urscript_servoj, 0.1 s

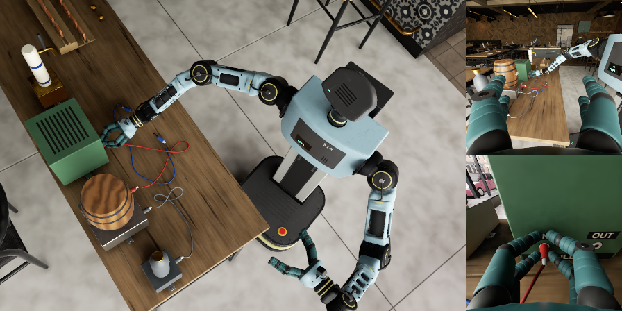R joints 41 73 -91 55 89 33 105, 527 -665 71, 94 -25 -25, -26 -97 0, 5, tips 18 -10 131, 19 11 131, -19 13 132, -19 -12 131. L joints 42 35 -11 89 -53 91 -147, 470 142 406, -15 -99 -7, -99 15 -2, 112, tips 19 66 131, 19 -66 131, -19 -66 131, -19 66 131. Torso joints 691. Base. Camera 869 61 1683, -37 -17 -91, -64 76 12
servoj([0.7219, 1.2766, -1.5904, 0.9619, 1.5593, 0.5835, 1.8335]) # right
rq_move(244) # right
set_thumb([0.018, -0.010, 0.131]) # right
set_index([0.019, 0.011, 0.131]) # right
set_middle([-0.019, 0.013, 0.132]) # right
set_ring([-0.019, -0.012, 0.131]) # right
servoj([0.7293, 0.6122, -0.1964, 1.5585, -0.9191, 1.5825, -2.5613]) # left
rq_move(0) # left
set_thumb([0.019, 0.066, 0.131]) # left
set_index([0.019, -0.066, 0.131]) # left
set_middle([-0.019, -0.066, 0.131]) # left
set_ring([-0.019, 0.066, 0.131]) # left
set_torso([0.691])
set_base([0.000, 0.000, 0.0000])

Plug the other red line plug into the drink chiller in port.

servoj([0.7064, 1.2804, -1.5846, 0.9719, 1.5760, 0.6076, 1.8184]) # right
set_middle([-0.019, -0.024, 0.107]) # right
set_ring([-0.019, 0.024, 0.108]) # right
servoj([0.7311, 0.6111, -0.1977, 1.5562, -0.9200, 1.5827, -2.5615]) # left
set_base([0.000, 0.000, 0.0008])
